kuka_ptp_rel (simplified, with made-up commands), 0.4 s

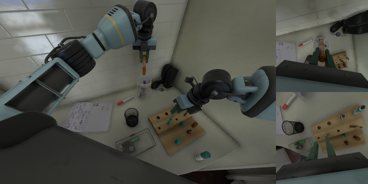R joints 124 34 -103 112 -85 64 -138, 457 -73 181, 4 26 -96, 56 -81 -20, 25. L joints 116 16 -67 59 -106 105 -126, 651 148 304, 11 -1 -99, 25 -97 4, 19. Torso joints 416. Base. Head 19 48. Camera 184 26 571, 63 22 -74, 32 -95 0

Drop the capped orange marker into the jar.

R: PTP_REL {A1 1.38, A2 -2.72, A3 -4.60, A4 3.28, A5 -11.14, A6 -0.99, A7 -0.30}
L: PTP_REL {A1 0.09, A2 -0.01, A3 0.03, A4 0.01, A5 0.01, A6 0.06, A7 0.02}
L: GRIP(0.2)
